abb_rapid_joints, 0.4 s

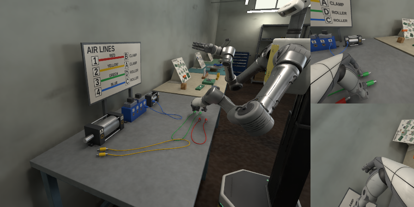R joints 29 31 -28 140 -22 -71 141, 590 -162 457, 74 65 17, 66 -75 3, 104, tips 9 -10 133, 25 112 135, 7 113 135, -11 113 131. L joints 23 58 -62 131 14 -44 93, 487 105 45, -6 -58 -81, -99 11 0, 12, tips 16 -30 122, 18 -71 124, 7 -47 80, -11 -43 71. Torso joints 776. Base. Camera 308 1232 490, 39 -86 -35, -91 -42 1
T_ROB_R: MoveAbsJ [29.1,30.7,-27.7,140.4,-22.0,-71.5,141.4], vmax, fine, tool0;
T_ROB_R: g_MoveTo 103.7;
T_ROB_R: Set_thumb [8.8,-9.9,133.1];
T_ROB_R: Set_index [24.9,112.3,134.9];
T_ROB_R: Set_middle [6.5,112.7,135.3];
T_ROB_R: Set_ring [-11.4,113.1,131.3];
T_ROB_L: MoveAbsJ [23.4,57.6,-61.6,130.7,14.1,-43.6,92.6], vmax, fine, tool0;
T_ROB_L: g_MoveTo 12.0;
T_ROB_L: Set_thumb [16.4,-30.5,122.1];
T_ROB_L: Set_index [17.9,-70.7,123.6];
T_ROB_L: Set_middle [6.8,-46.7,79.6];
T_ROB_L: Set_ring [-10.8,-42.9,71.3];
Set_torso [776.3];
Set_base [0.0,0.0,0.0];

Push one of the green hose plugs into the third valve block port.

T_ROB_R: MoveAbsJ [29.2,30.7,-27.7,140.4,-21.9,-71.6,141.3], vmax, fine, tool0;
T_ROB_R: Set_index [24.9,112.2,134.9];
T_ROB_R: Set_ring [-11.4,113.0,131.4];
T_ROB_L: MoveAbsJ [21.8,52.4,-63.0,128.7,8.5,-46.8,95.0], vmax, fine, tool0;
T_ROB_L: g_MoveTo 12.2;
T_ROB_L: Set_thumb [16.4,-30.5,121.7];
T_ROB_L: Set_index [17.7,-70.3,123.3];
T_ROB_L: Set_middle [6.8,-46.9,79.8];
T_ROB_L: Set_ring [-10.8,-42.9,71.4];
